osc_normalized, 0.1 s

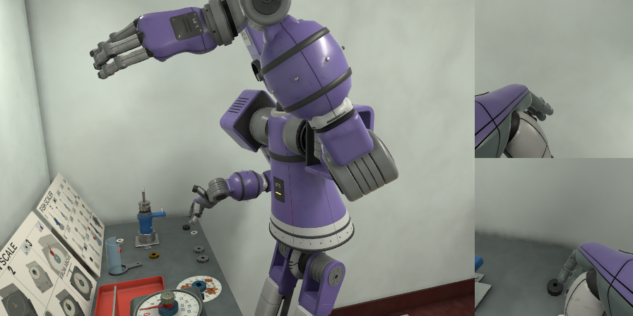R 179 -431 63, 47 -14 -87, -29 -96 0, 32, tips 16 14 108, 16 80 109, 6 44 74, -10 40 66. L 507 246 677, 32 -86 -40, -93 -36 3, 96, tips 15 12 123, 21 -106 124, 4 -106 125, -13 -107 122. Base. Camera 638 832 648, -46 -85 -24, -88 48 -1

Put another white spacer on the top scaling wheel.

[-0.019, 0.006, -0.062, 0.000, 0.000, 0.000, 0.34, 0.000, 0.000, 0.000, 0.000, 0.000, 0.000, 0.000, 0.000, 0.000, 0.000, 0.000, 0.000, 0.000, 0.000, 0.000, 0.000, 0.000, 0.000, -1.00, 0.000, 0.000, 0.000, 0.000, 0.000, 0.000, 0.000, 0.000, 0.000, 0.000, 0.000, 0.000, 0.000, 0.000, 0.000]
